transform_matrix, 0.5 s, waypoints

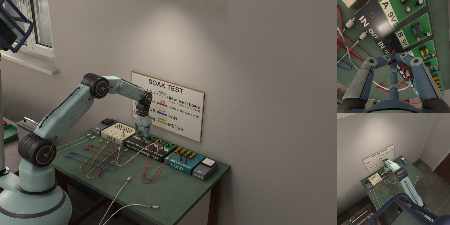R 604 -60 93, 1 0 -100, 50 -87 1, 1, tips 0 -7 146, 9 5 147, -7 4 146. Base. Camera -759 -1156 1131, 74 50 -45, 58 -82 3
matrix: 0.868 0.497 0.010 0.604 0.497 -0.868 0.000 -0.060 0.009 0.005 -1.000 0.093; gripper: 0.001; thumb: 0.000 -0.007 0.146; index: 0.009 0.005 0.147; middle: -0.007 0.004 0.146
base: 0.000 0.000 0.000

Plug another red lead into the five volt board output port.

matrix: 0.868 0.497 0.007 0.603 0.497 -0.868 0.000 -0.060 0.007 0.003 -1.000 0.082; gripper: 0.000; thumb: 0.000 -0.004 0.146; index: -0.002 -0.003 0.141; middle: -0.001 0.001 0.143
